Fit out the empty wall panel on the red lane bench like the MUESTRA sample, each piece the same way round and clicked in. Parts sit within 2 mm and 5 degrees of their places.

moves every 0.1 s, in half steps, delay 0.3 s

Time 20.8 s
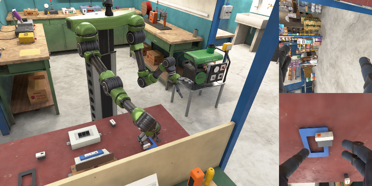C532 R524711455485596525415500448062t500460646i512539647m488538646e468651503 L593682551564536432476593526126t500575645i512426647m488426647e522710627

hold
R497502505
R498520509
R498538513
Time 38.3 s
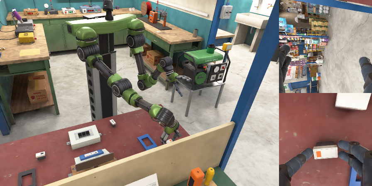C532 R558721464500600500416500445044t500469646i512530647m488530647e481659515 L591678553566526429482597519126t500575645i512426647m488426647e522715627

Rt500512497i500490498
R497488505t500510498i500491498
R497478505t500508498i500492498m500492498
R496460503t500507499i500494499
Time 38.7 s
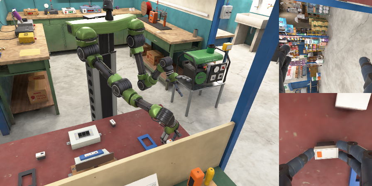C532 R558721464500600500416500445039t500473645i512528646m488529647e481659515 L591678553566526429482597519126t500575645i512426647m488426647e522715627

R496444503t500506499m500494499
R496448503i500495499m500493499
Rt500506499i500496499m500494499
hold
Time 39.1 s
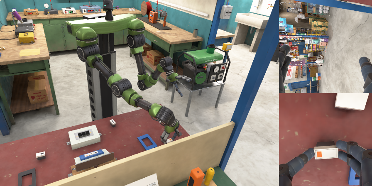C532 R558718464500600500416500445040t500472645i512528646m488529647e481660515 L591678553566526429482597519126t500575645i512426647m488426647e522715627

Rt500505499
Rm500495499
hold
R496496503i500497500
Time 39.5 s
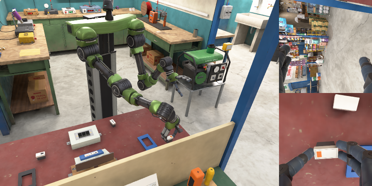C532 R557712464500600500416500445040t500471645i512528646m488529647e481660515 L591678553566526429483597519126t500575645i512426647m488426647e522715627

R496492503 L498494500
R496486503e502480498 L498486500e504488497
R496474503i500496499e502468498 L498474500e502476498
R498462502t500504499e502454498 L498462502e500462500
R496448503e502444498 L498450502e502452500
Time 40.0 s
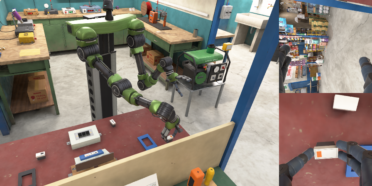C532 R557712464500600500416500445040t500471645i512528647m488529647e481660515 L591677553566526429482597519126t500575645i512426647m488426647e522715627

R497438505i500497499e502438498 L498438502e505444495
R497428505t500505499e502434498 L498430502e509438492
R496430503e502432498 L498430502e509436492
R498432502t500506499i500496500e502432498 L498434502e505438495
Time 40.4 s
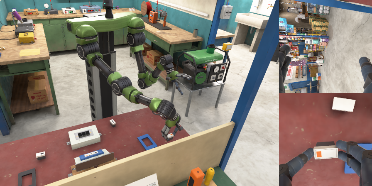C532 R558705464500600500416500445041t500471645i512528646m488529647e481653515 L591670553566526429483597519126t500575645i512426647m488426647e522708627

R498436502m500494499e502432498 L498438502e504440497
R496440503i500496499e502434498 L498442500e500442500
R496440503e502434498 L498442500e500440500
R496440503e502432498 L496440501e502440500
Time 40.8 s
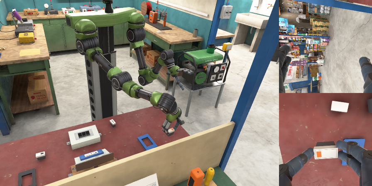C532 R558696464500600500416500445040t500471645i512528647m488529647e481644515 L591661553566526429482597519126t500575645i512426647m488426647e523699626

R496440503t500505499m500495499e502432498 L496442503e500440500
R496438503e502432498 L496440503e502440498
R496440503e502434498 L498442502e502442500
R496440503e502434498 L498440502e504442497
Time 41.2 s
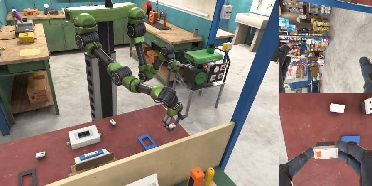C532 R558686464500600500416500445040t500471645i512528646m488529647e481635515 L591651553566526429482597519126t500575645i512426647m488426647e523690626

R496442503e502434498 L498442502e502442498
R496440503e502434498 L498440502e504442497
R496442503e502434498 L498442500e502442500
R496442503e502434498 L498444500e500442500
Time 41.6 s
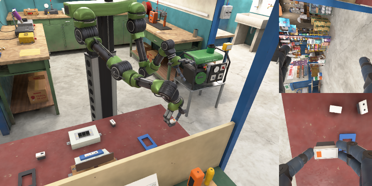C532 R557678464500600500416500445040t500471645i512528646m488529647e481626515 L591643553566526429482597519126t500575645i512426647m488426647e523681626

R496442503e502434498 L498442500e502442500
R497442505e502434498 L498444502e500442500
R497440505e504432497 L498440502e502440498
R497438505e504432497 L498438502e502440498
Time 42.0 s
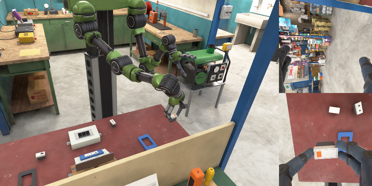C532 R557668464500600500416500445040t500471645i512528646m488529647e481618515 L591634553566526429482597519126t500575645i512426647m488426647e523672626

R496438503e504430497 L498440502e502440498
R496442503e502432498 L498444502e500442500
R496450503e502434498 L498452502e495446505
R496462503e502444498 L496462503e495454507
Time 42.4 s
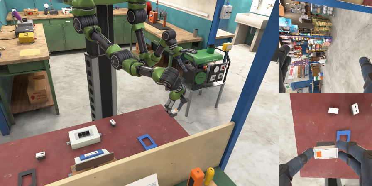C532 R558660464500600500416500445040t500471645i512528646m488529647e481609515 L591626553566526429482597519126t500575645i512426647m488426647e523663626

R496476503e502458498 L496476503e497470505
hold
hold
hold
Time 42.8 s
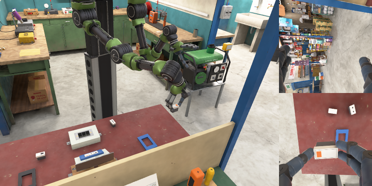C532 R558653464500600500416500445040t500471645i512528646m488529647e481601515 L591618553566526429482597519126t500575645i512426647m488426647e522656627

R495496503
R482494504500504500500 L498496500
R466492505500512500500
R436494505500522500500
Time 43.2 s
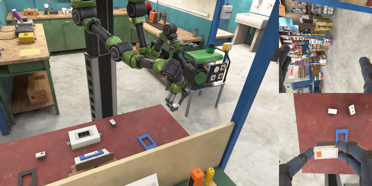C532 R558653464500600500416500445040t500471645i512528646m488529647e481600515 L591618553566526429482597519126t500575645i512426647m488426647e522655627

R405502507500532500500
R377512508500542500500
R361520509500548502500
R351526509500550502500
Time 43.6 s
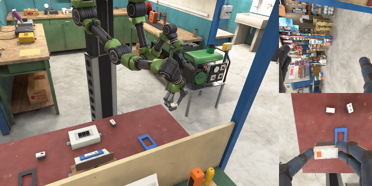C532 R552652464500600500413500451040t500471645i512528646m488529647e475612517 L591618553566526429482597519126t500575645i512426647m488426647e522655627

R351530507500552502500
R351536509502552502500
R351538507502552502500
R351542507502552502500
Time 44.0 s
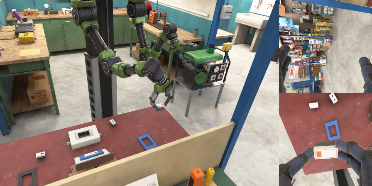C532 R532655465500600500403500474040t500471645i512528646m488529647e461632524 L591618553566526429483597519126t500575645i512426647m488426647e522655627

R353542507500552502500
R353544507500552502500
R355546509500550502500
R355548509500550502500
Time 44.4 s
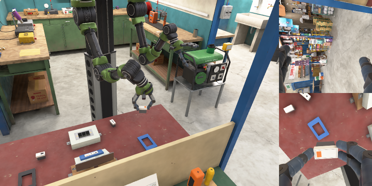C532 R506662466500600501400500505040t500471645i512528646m488529647e447645532 L591618553566526429483597519126t500575645i512426647m488426647e522655627

R357550508500550502500
R356552506500550502500
R356554506500550500500
R356556506500550500500
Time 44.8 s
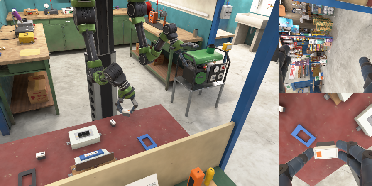C532 R484670467500600501405499532040t500471645i512528646m488529647e435653541 L591618553566526429483597519126t500575645i512426647m488426647e522655627

R359558508500550500500
R361560507500548502500
R363562507500548502500
R363566507500548502500
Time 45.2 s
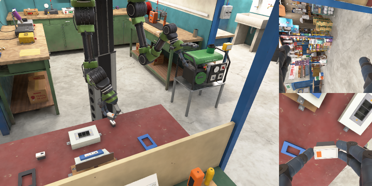C532 R465677467500600502415499553040t500471645i512528646m488529647e425658552 L591618553566526429483597519126t500575645i512426647m488426647e522655627

R365570507500546502500
R369578508500546502500
R377582508500544502500
R398582508500536502500
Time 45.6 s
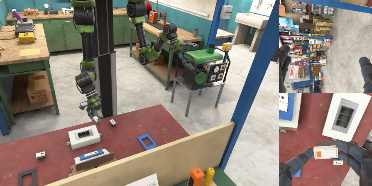C532 R441689468501600502434499575040t500471645i512528646m488529647e420660561 L591618553566526429483597519126t500575645i512426647m488426647e522655627

R422572505500528500500
R452556504
R474540503
R491524504
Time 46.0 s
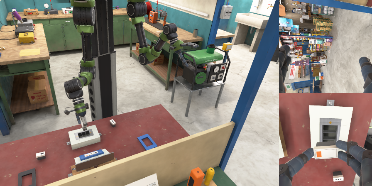C532 R424701469501600503451498587040t500471645i512528646m488529647e417661567 L590618553566526429483597519126t500575645i512426647m488426647e522655627

hold
hold
hold
hold
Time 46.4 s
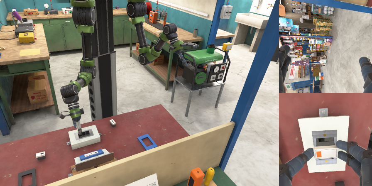C532 R421706469501600503454498589040t500471645i512528646m488529647e417661569 L591618553566526429483597519126t500575645i512426647m488426647e522655627

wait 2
R500498500
hold
R502498500
hold
R500498502
hold
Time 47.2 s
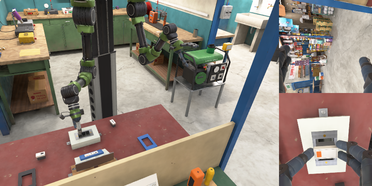C532 R421707469501600503454498589040t500471645i512528646m488529647e417661568 L591618553566526429483597519126t500575645i512426647m488426647e522655627

hold
R498502502498502500500
R498508502
R498518502
R499524504
R499524504
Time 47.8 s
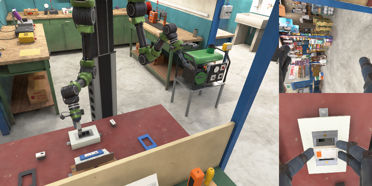C532 R421707469501600502454499589040t500471645i512528646m488529647e417661569 L590618553566526429483597519126t500575645i512426647m488426647e522655627

R500518502
R500514502
R500512502
hold
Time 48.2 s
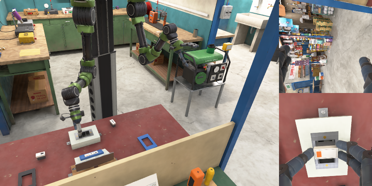C532 R421710469501600502454499589040t500471645i512528646m488529647e417662569 L591618553566526429483597519126t500575645i512426647m488426647e522655627

hold
hold
hold
R498506502
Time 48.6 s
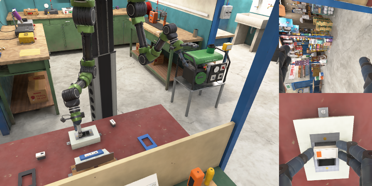C532 R421713469501600502454499589040t500471645i512528646m488529647e417662570 L591618553566526429483597519126t500575645i512426647m488426647e522655627

R498512502
R498514502
R500512502t500503500i500498500m500496499
R500508502t500501500i500499500m500499500
Rt500499500i500501500m500501500
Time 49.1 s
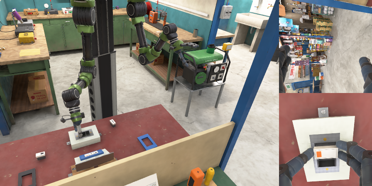C532 R421714469501600502454499589040t500471645i512528646m488529647e417662570 L591618553566526429483597519126t500575645i512426647m488426647e522655627

Rt500498500i500502500m500502500
Rt500497500i500504500m500504500
Rt500496500i500505500m500505500
Rt500496500
